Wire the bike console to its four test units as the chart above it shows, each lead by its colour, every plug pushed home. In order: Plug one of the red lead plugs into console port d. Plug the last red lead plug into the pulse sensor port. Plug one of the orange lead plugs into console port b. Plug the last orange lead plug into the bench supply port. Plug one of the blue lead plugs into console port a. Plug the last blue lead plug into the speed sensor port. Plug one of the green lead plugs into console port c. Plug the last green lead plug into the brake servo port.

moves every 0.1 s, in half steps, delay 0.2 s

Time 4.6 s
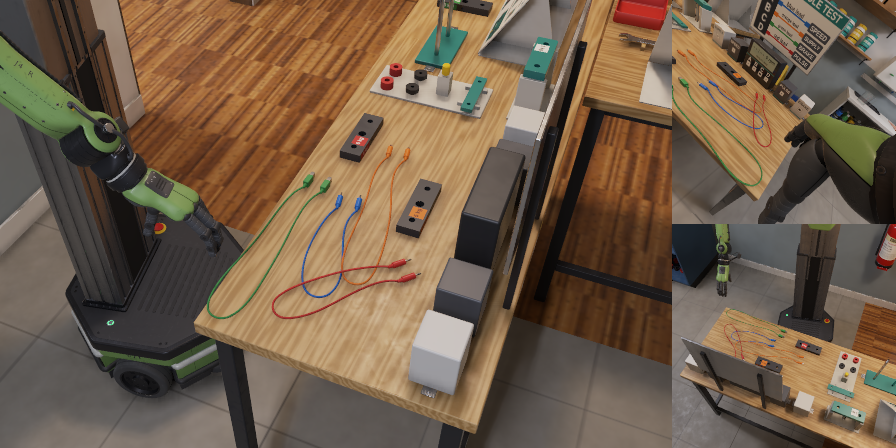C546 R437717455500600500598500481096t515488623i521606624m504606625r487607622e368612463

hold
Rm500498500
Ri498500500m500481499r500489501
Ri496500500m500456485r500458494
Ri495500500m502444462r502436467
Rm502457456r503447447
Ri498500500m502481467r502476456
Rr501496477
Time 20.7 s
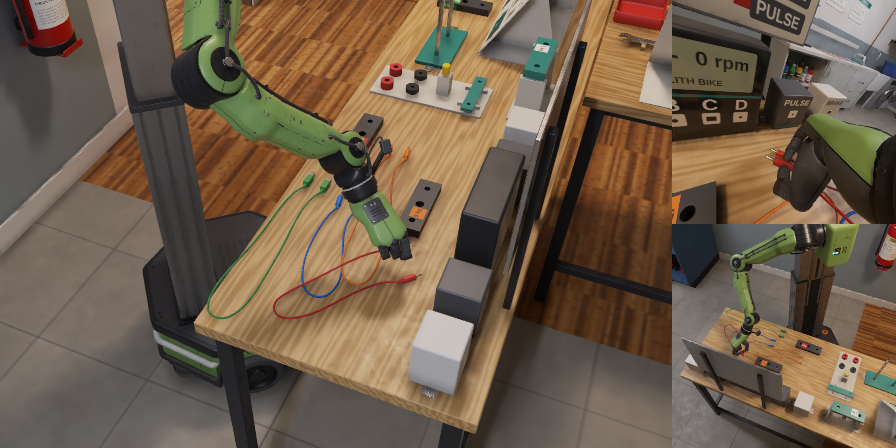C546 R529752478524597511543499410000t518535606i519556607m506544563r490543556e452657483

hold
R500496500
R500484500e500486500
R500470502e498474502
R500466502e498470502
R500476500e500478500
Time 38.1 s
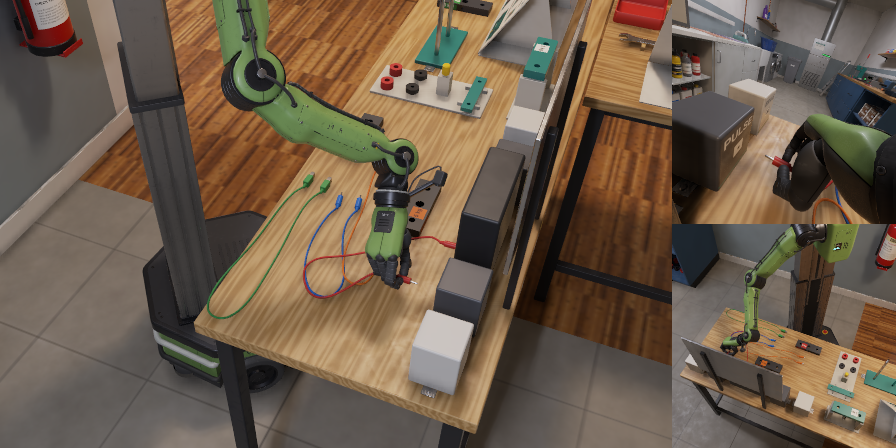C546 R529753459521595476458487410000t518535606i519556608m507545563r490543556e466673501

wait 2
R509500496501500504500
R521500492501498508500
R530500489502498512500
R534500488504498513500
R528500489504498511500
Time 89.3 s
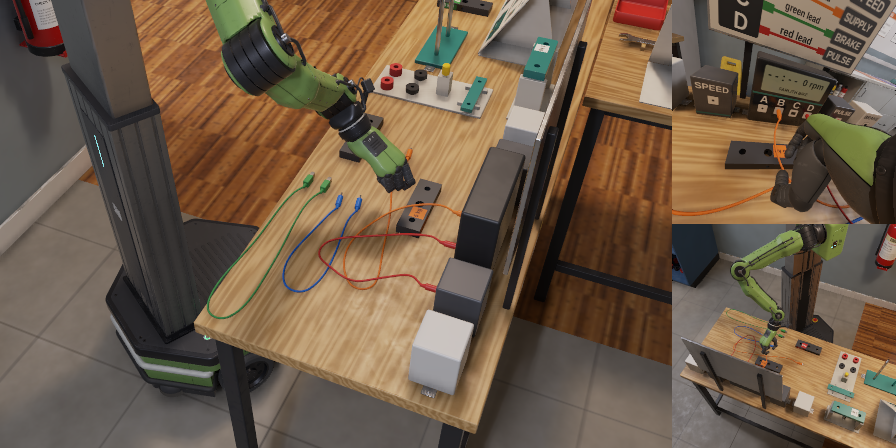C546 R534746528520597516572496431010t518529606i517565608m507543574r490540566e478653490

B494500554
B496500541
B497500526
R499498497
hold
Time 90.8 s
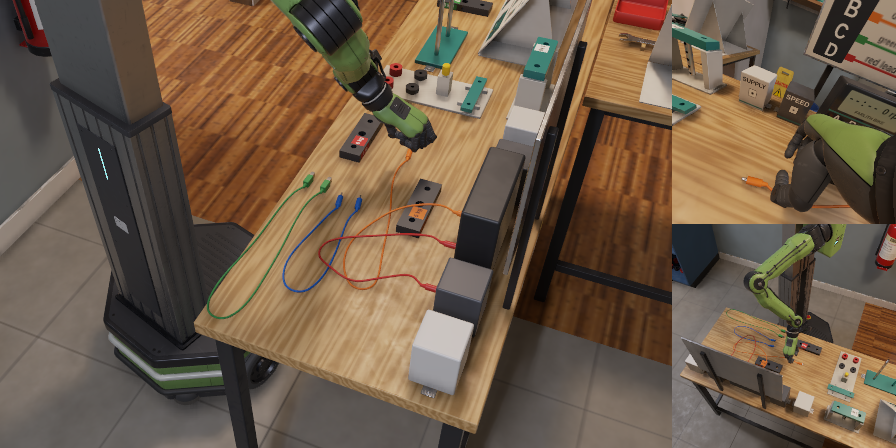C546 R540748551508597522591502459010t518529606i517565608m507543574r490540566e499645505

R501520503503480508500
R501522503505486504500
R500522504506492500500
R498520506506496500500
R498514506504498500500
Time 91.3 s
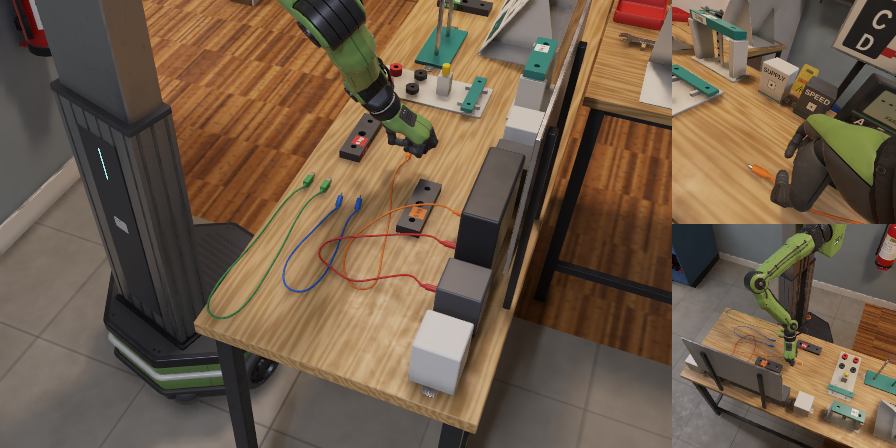C546 R540753552498597525597508475010t518529606i517565608m507543574r490540566e495649504

R500508504
R501504503
hold
R500500500
hold
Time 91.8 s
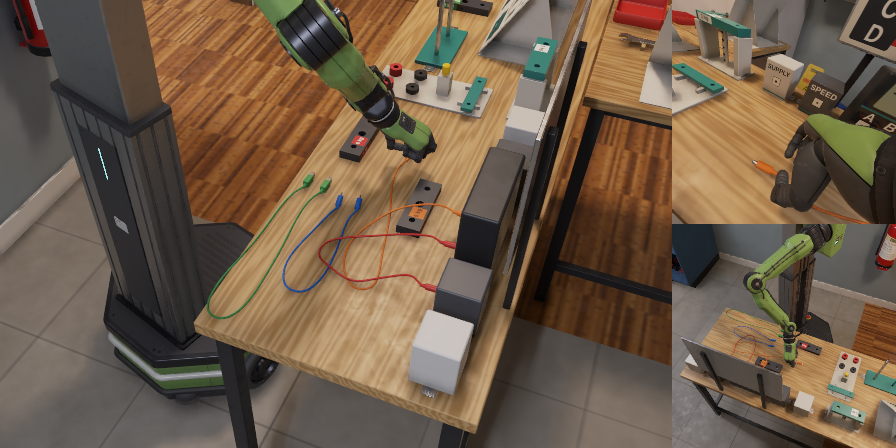C546 R540756553498596527597509476010t518529606i517565608m507543574r490540566e491653502

R500500500500500500500
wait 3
R501506509501500498500
R504514517502502494500
R503526525504502495500
R502532527504500495500
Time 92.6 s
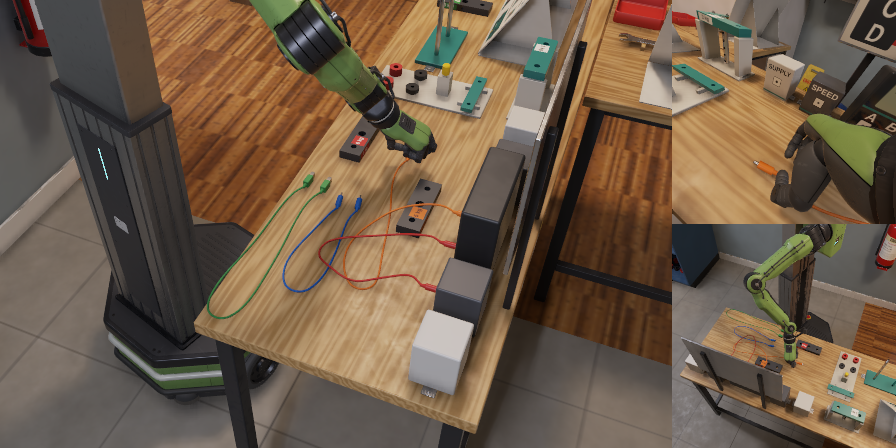C546 R540757555501596528597507476010t518529606i517565608m507543574r490540566e488658502

R501530522
R502524512501500498500
R500516504
R499510502
R500506500
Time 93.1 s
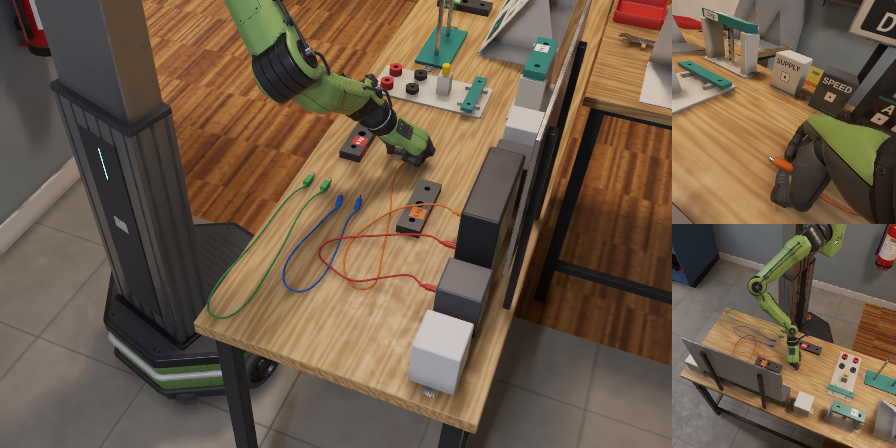C546 R540764559502595530597505476010t518529606i518565607m507543574r490540566e479671504

hold
R500502500
Ri500501501
Rt500505500i500496501
hold
hold
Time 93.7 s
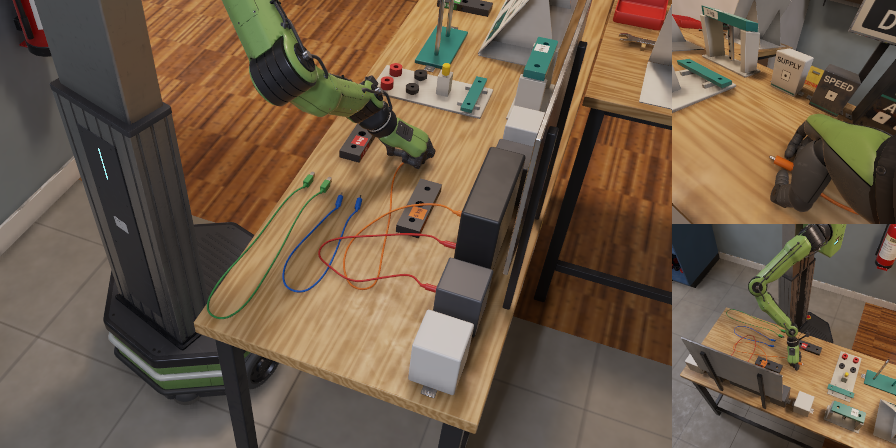C546 R541764559503595530597505476009t517529606i518564607m507543574r490540566e478672505

Ri500496501
Rt500502500i500496501
Ri500496501
Rt500503500
Rt500501499i500498499
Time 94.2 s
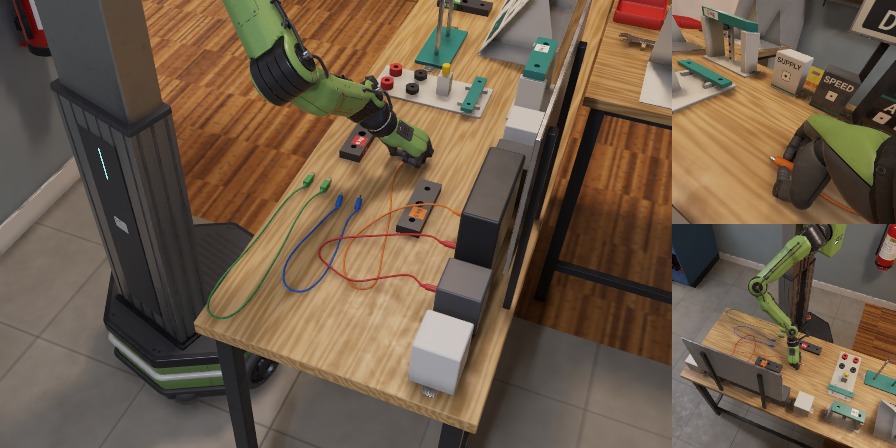C546 R541764559503595530597505476002t517534607i518558608m507543574r490540566e478672505

Rt501504497i501495497m500500497r500500497
Rt501507495i502493495
Ri501493497m500500497r500500497
Rt500505498i500495499m500500497r500500497
Rt500502499i500497500m500500497
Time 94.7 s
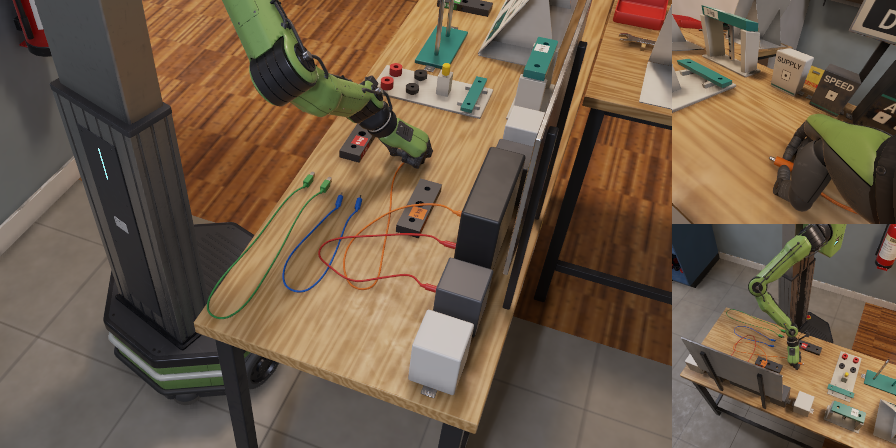C546 R541764559502595530597505476000t518535605i519557606m507543571r490540563e478672505

Rt500503499m500500497r500500497
Rt501504498i501496498m500500497r500501497
R499498497t501506497i501495497m500500497
R499488497t501507497i501494497m500500497r500501498
R501476498t501506498i501495498r500501498
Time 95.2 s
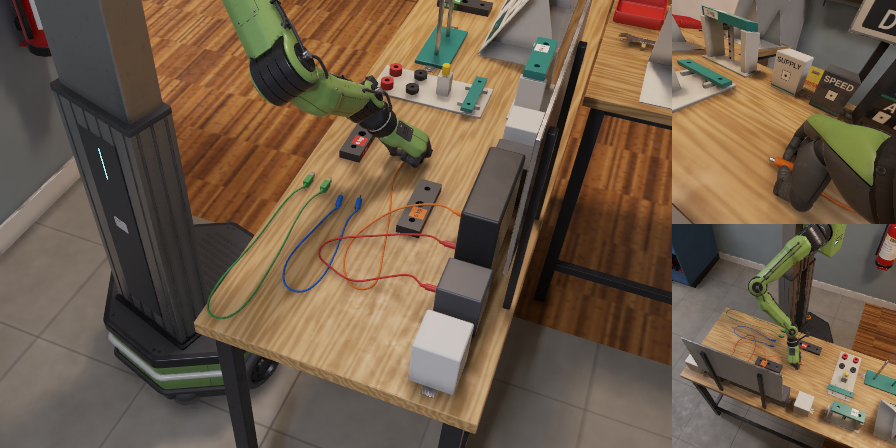C546 R540764558502595530597505476000t518535606i519557607m507543566r490541558e478672504

R503464497t500503499i500497499m500501498
R503462497497502501500t500502499r500501499
R503464499
R509470499500508500500m500501500
R522470500500516494500m500500501
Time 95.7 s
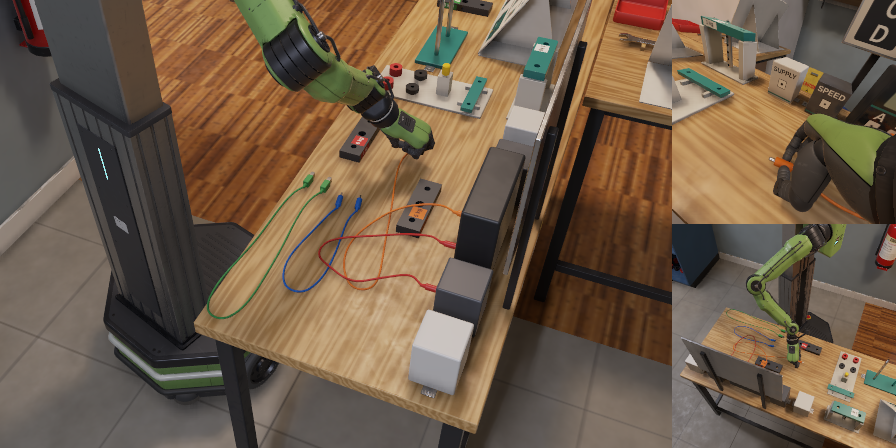C546 R541756558502596529597505475001t517535606i519557607m507544563r490542556e486661503

R533474499499524491500
R539478499501530487500
R539484499503532488500
R539486499503534488500
R536488498502532490500
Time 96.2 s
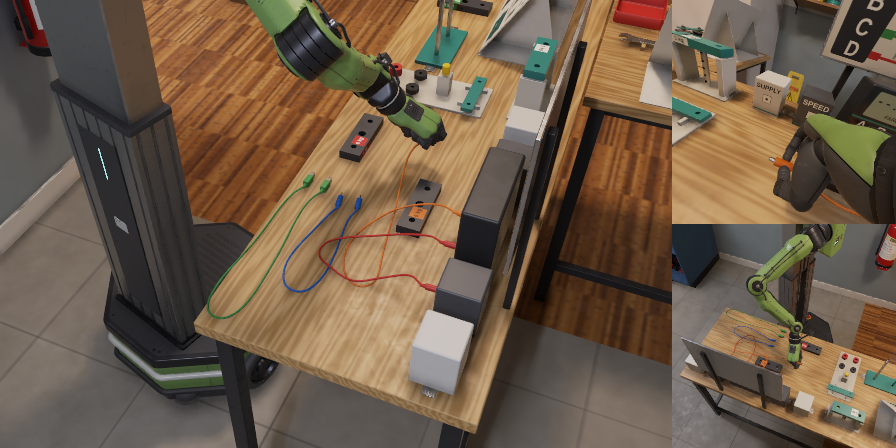C546 R551750557518594528588497453001t517535606i519557607m507544564r490542556e489661504

R530490500504532491500
R525492502503532493500
R523492503502532494500
R519492506504530495500
R515494506504530495500
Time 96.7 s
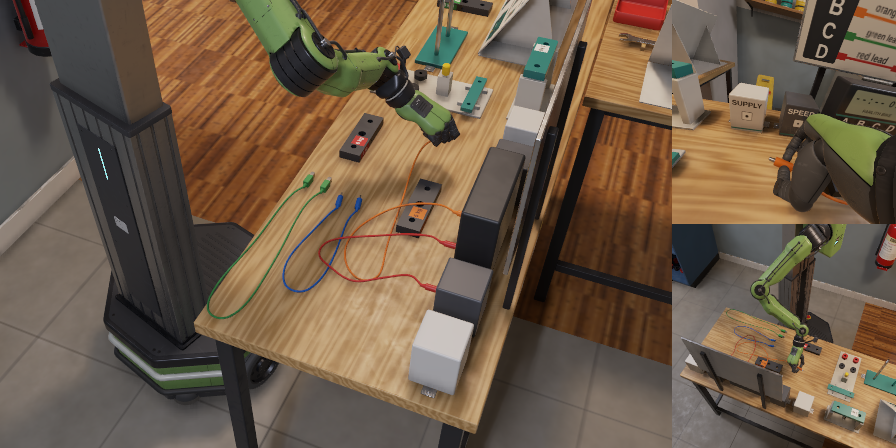C546 R558748557530592523572494431001t517535606i519557607m507544564r490542556e486672509

R511496509505532498500
R508496512504532500500
R504496517504530500500
R500498520506530502500
R499498523506530502500
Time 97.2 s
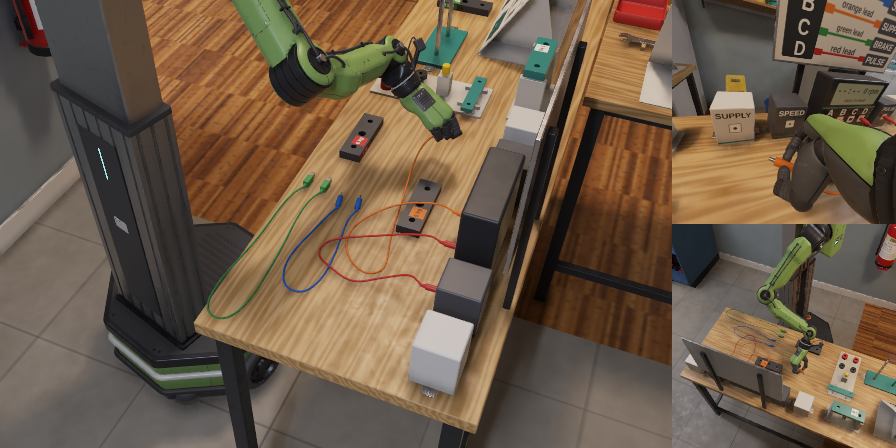C546 R561747559538591518551496414001t517535606i519557607m507544564r490542556e485682518

R495498528507528505500
R492498534507528505500
R489498537506528507500
R489496537506526507500
R488496534506520507500
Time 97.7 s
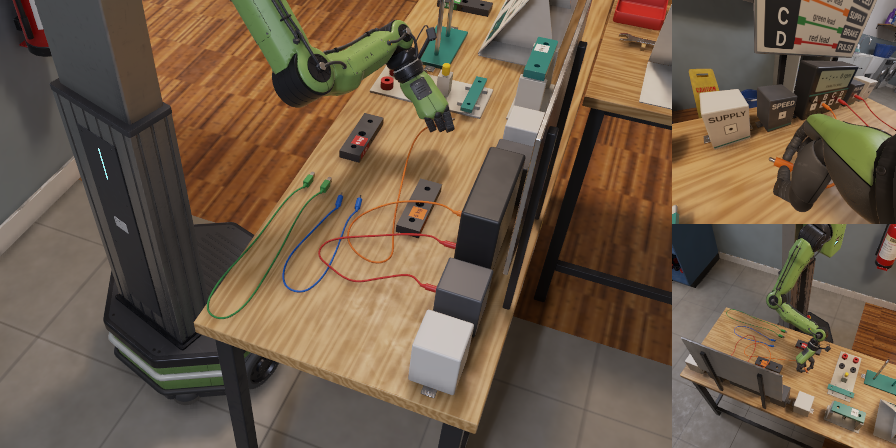C546 R559747567538592513527503404001t517535606i519557607m507544564r490542556e486692531

R492496525502512505500
hold
R499500502500502500500
hold
hold
